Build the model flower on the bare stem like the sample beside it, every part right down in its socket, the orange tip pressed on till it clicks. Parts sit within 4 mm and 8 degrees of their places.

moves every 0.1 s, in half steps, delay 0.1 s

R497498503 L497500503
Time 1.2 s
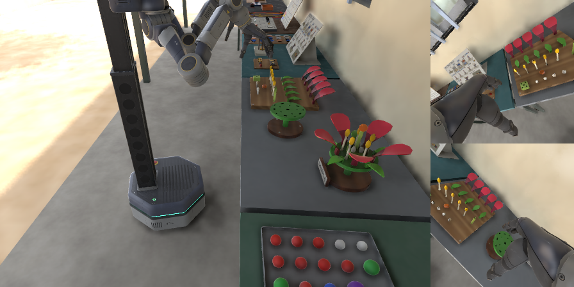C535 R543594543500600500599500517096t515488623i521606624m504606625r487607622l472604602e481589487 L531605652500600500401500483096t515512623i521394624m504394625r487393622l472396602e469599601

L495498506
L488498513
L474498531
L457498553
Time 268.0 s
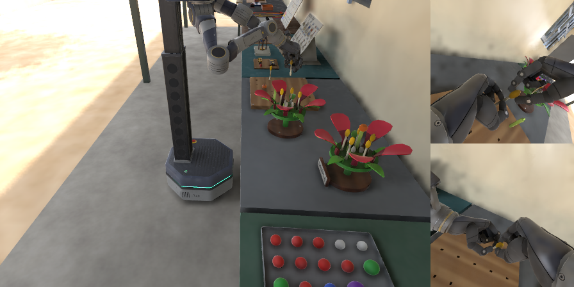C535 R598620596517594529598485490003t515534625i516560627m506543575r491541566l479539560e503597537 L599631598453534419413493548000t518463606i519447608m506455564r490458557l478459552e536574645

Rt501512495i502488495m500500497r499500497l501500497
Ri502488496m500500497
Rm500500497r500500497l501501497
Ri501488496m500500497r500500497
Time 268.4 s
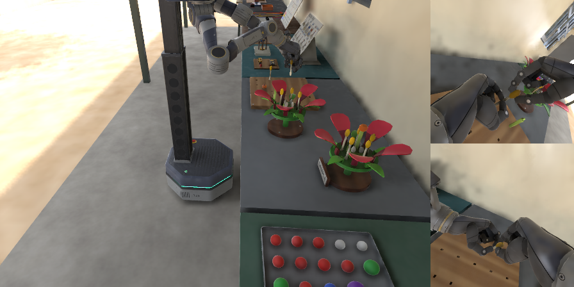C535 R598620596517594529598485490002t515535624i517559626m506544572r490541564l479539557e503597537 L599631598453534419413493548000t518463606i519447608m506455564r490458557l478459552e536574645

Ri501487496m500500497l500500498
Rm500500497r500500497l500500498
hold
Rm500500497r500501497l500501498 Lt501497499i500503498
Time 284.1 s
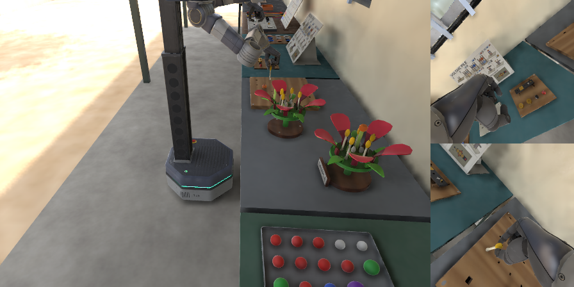C535 R583646647500600499598500517003t515532625i516557626m507544573r490540565l479539559e540600565 L570603740500600500400500509011t517472607i517435608m506457574r490460566l479461559e560551673

R500490500m500500497r500500497
R497478500t501511497m500500497r500500497l500500498
R497452500m500500497r500500497l500500498
R497428494e517466494
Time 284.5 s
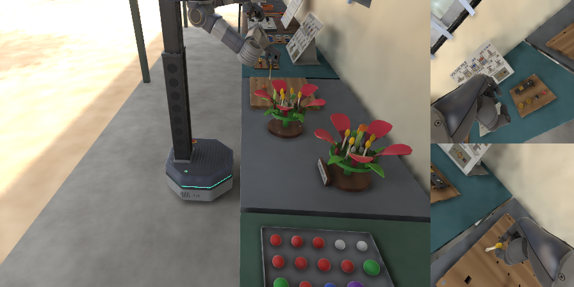C535 R584641647500600499599500517003t515533624i516556626m507544568r490540561l479540555e541598565 L570603740500600500400500509011t517472607i517435608m506457574r490460566l479461559e560551673

R498414476500498500500i502489496m500500497r500500497l500501498e511456480
R498410452500496500500e494456459
R496408419501494501500m500500497r500501497l500501498e468462435
R496408390501494501500e443462414
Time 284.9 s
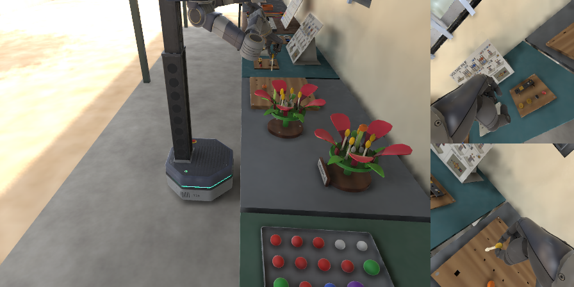C535 R584622637500600500598500520003t515533624i516556626m507544565r491540558l479541553e539589556 L570603740500600500400500509011t517472607i517435608m506457574r490460566l479461559e560551673

R497408374500492500500m500501497l500501498e428462413
R495408370500490500500r499501499e418466421
R495412370500492500500e415470432
R497422371499492501500
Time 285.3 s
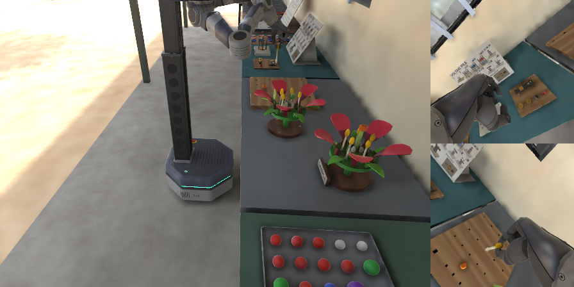C535 R583602608500600500597500526003t515533624i516556626m507545563r490542556l478542551e522582539 L570603739500600500400500509011t517472607i517435608m506457574r490460566l479461559e560551673

R497446371499492501500r500502499
R497470371500490500500
R497488371500490500500e429516480
R497496371499492501500e436512484
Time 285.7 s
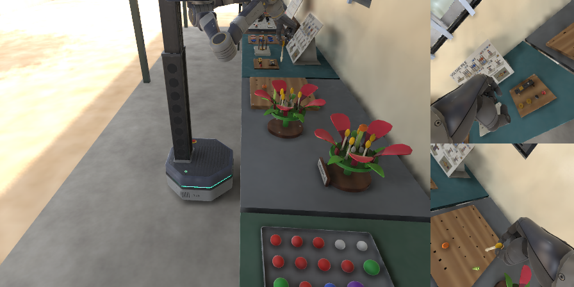C535 R583594583500600501595500531003t515533624i516556626m507545563r490543556l478542551e509582533 L570603740500600500400500509011t517472607i517435608m506457574r490460566l479461559e560551673

R497500371499492501500e452508490
R495500373499492501500e464504494
R495500373499492499500e474498495
R497500371499490499500e486492495
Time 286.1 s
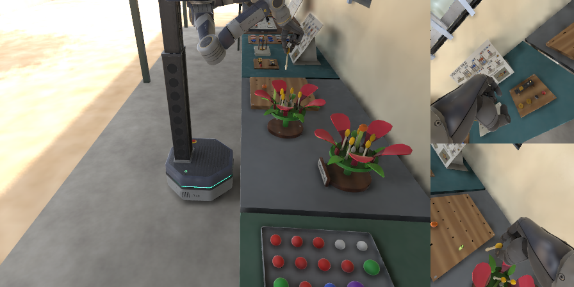C535 R583594551499600501593500538003t515533624i516556626m507545563r490543556l478542551e495584530 L570603739500600500400500509011t517472607i517435608m506457574r490460566l479461559e560550673

R497504371497490500500e498486496
R495512373497492500500e506484497
R495534376499492501500e511488500
R497556383500492500500e517494502
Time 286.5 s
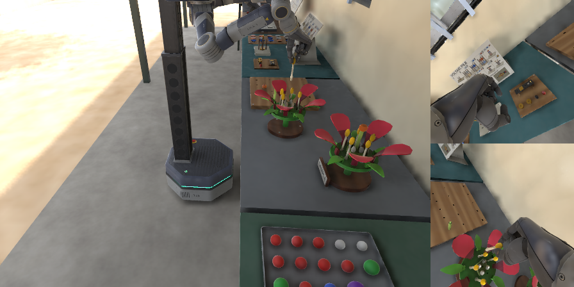C535 R582598523499600501590500544003t515533624i516556626m507545563r490543556l478542551e496581529 L570603739500600500400500509011t517472607i517435608m506457574r490460566l479461559e560551673

R497574407497494500500
R498584435497496500500
R499580466 L497500503
R498566490
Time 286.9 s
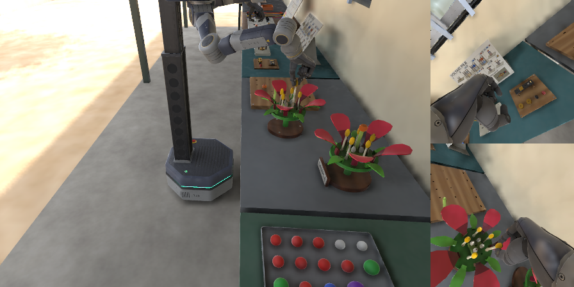C535 R582613507499600501588501547003t515533624i516556626m507545563r490543556l478542551e499583530 L570603739500600500400500509011t517472607i517435608m506457574r490460566l479461559e560551673

R497542500
R497520503
R497506503t502512496
hold
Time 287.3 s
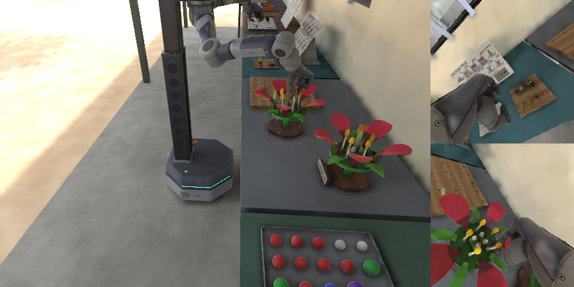C535 R582621506499600500588501547003t515533624i516556626m507545563r490543556l478542551e499588532 L570603739500600500400500509011t517472607i517435608m506457574r490460566l479461559e560551673

hold
hold
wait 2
R499496504
R500496506
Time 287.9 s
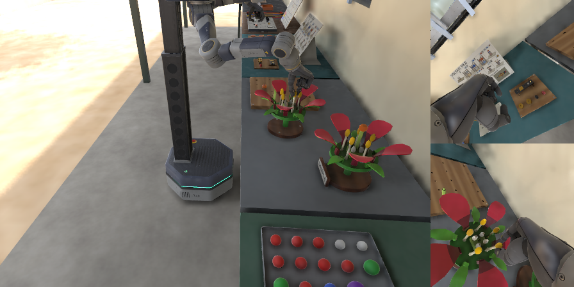C535 R582622507499600500588501547003t516533624i516556626m507545563r490543556l478542551e499588532 L570603739500600500400500509011t517472607i517435608m506457574r490460566l479461559e560551673

hold
hold
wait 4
R496500502500498500500
R496502499
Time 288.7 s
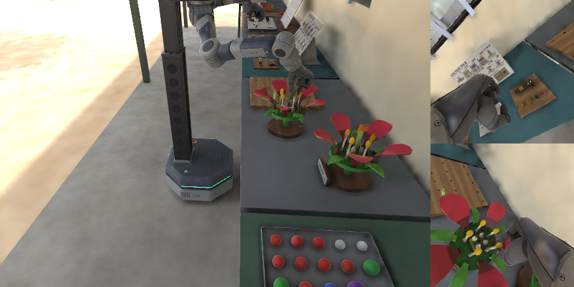C535 R582622507499600500588501547003t516533624i516556626m507545563r490543556l478542551e499588532 L570603739500600500400500509011t517472607i517435608m506457574r490460566l479461559e560551673

R499504499
R500506503499498499500
R500508506497492500500
R499506504496486502500
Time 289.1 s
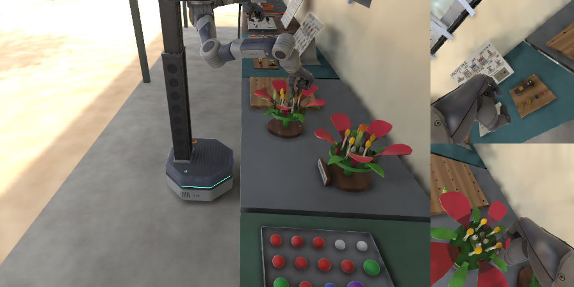C535 R582623507499600500587501549003t516533624i516556626m507545563r490543556l478542551e499588532 L570603739500600500400500509011t517472607i517435608m506457574r490460566l479461559e560551673

R499502504
hold
hold
hold
hold
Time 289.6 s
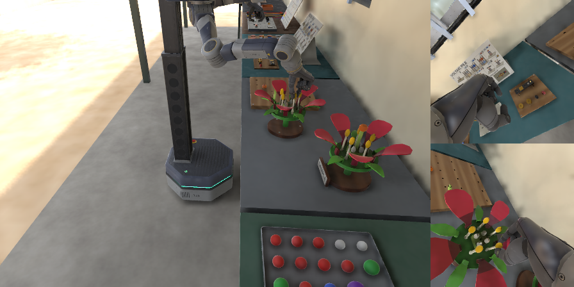C535 R582624507499600498585502553003t516533624i516556626m507545563r490543556l478542551e501588532 L570603739500600500400500509011t517472607i517435608m506457574r490460566l479461559e560551673

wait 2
R497504503500498500500
R499510501500498503500
R500510503
R500506503e501494499
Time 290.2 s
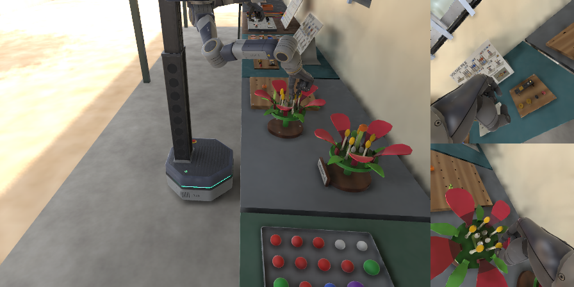C535 R583626507497600498584503554003t516533624i516556626m507545563r490543556l478542551e502588532 L570603739500600500400500509011t517472607i517435608m506457574r490460566l479461559e560551673

R497504503
hold
hold
hold
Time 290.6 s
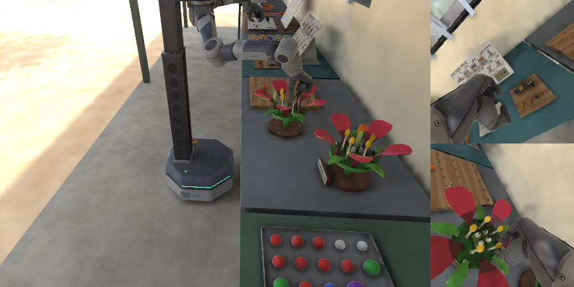C535 R583627507497600498584503554003t516533624i516556626m507545563r490543556l478542551e501588532 L570603739500600500400500509011t517472607i517435608m506457574r490460566l479461559e560551673

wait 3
Rt501506498i501494498
R497496503t500499500i500499500
Rt500499500i500501500
Rt500498500i500503500
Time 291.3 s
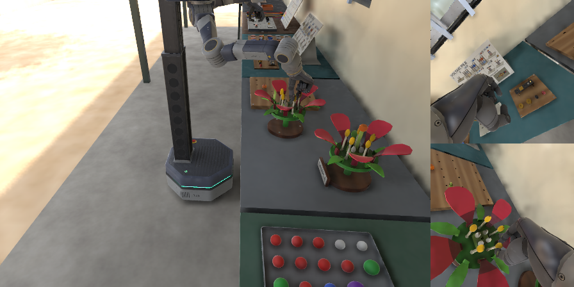C535 R583627507497600498584503554005t516531624i516557626m507545563r490543556l478542551e501588532 L570603739500600500400500509011t517472607i517435608m506457574r490460566l479461559e560551673

Rt500497500i499504500
Rt500494500i499509500m500500502r500499502l500499501
Rt500496500m500497504r500496503l500500503
Rt500499500m500500505r500499505l500499504
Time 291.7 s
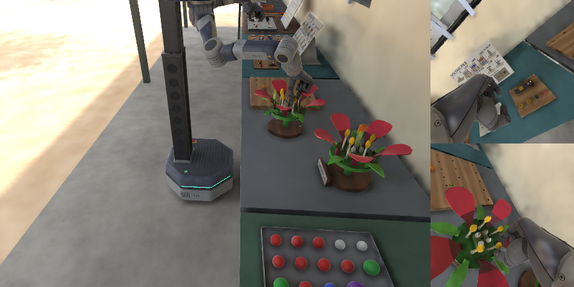C535 R583627507497600498584503554011t515528624i515562626m507545563r490543556l478542551e501588532 L570603739500600500400500509011t517472607i517435608m506457574r490460566l479461559e560551673

Rm500498505r500499503l501497504
Rm499500507r500501505l501498505
hold
Rr500501503
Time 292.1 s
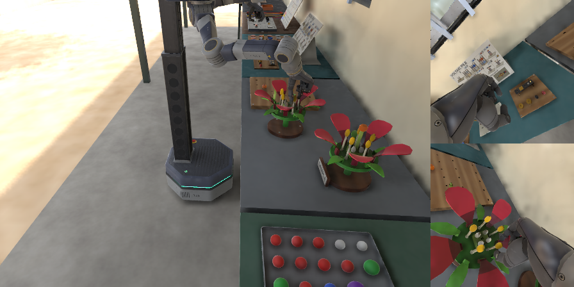C535 R583627507497600498584503554014t515527624i515568626m506543571r490541563l479539557e501588532 L570603739500600500400500509011t517472607i517435608m506457574r490460566l479461559e560551673

R499492501m500501502r500500502l500500501
R499484501l500500501
R497468506r500499501
R497452509500498500500r500499501
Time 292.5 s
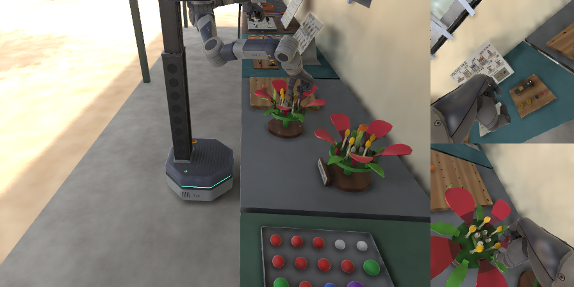C535 R583625507497600498584503554014t515527624i515568626m506544574r490541565l478539559e501587532 L570603739500600500400500509011t517472607i517435608m506457574r490460566l479461559e560551673

R495452523
R495470550500498500500
R491486577501496499500
R491494598501494499500e469534507
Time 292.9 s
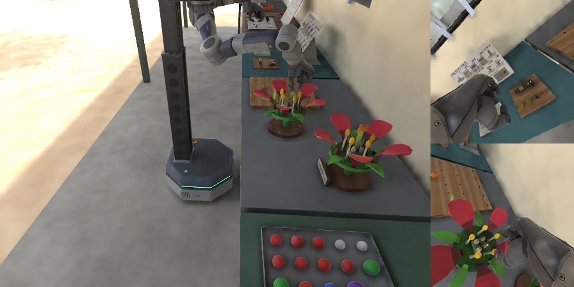C535 R582617514497600498583503555014t515527624i515568626m506544574r490540566l478539559e498588532 L570603739500600500400500509011t517472607i517435608m506457574r490460566l479461559e560551673

R490498611501494499500e471534508
R490500616501494499500e479534511
R490498616501494499500e488534513
R490498616501492499500e493530513
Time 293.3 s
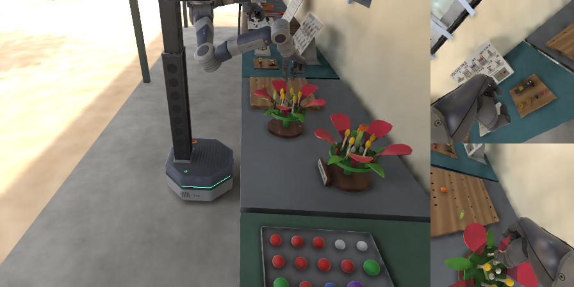C535 R580617535499600499581502559014t515527624i515568626m506544574r490540566l478539559e493594533 L570603739500600500400500509011t517472607i517435608m506457574r490460566l479461559e560551673

R489506615501492499500e498530514
R490518614501494499500e501532517
R491538606501494499500e499540524
R491560592e494548530
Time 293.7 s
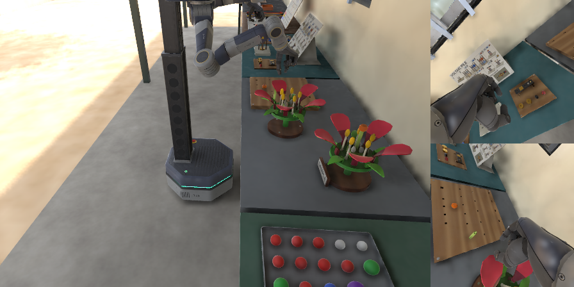C535 R579618560500600499578501563014t515527624i515568626m506544574r490540566l478539559e492601536 L570603739500600500400500509011t517472607i517435608m506457574r490460566l479461559e560551673

R493578567501496499500e487552534
R496586537e481550535
R498582514e481542532
R499574504e483532528
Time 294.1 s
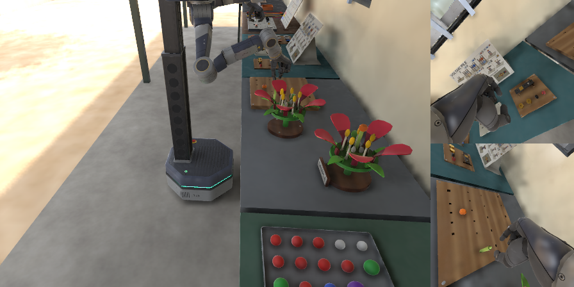C535 R577637575500600499576500565014t515527624i515568626m506544574r490540566l478539559e488614545 L570603740500600500400500509011t517472607i517435608m506457574r490460566l479461559e560551673

R499554501
R499530501
R497514500
R497504500
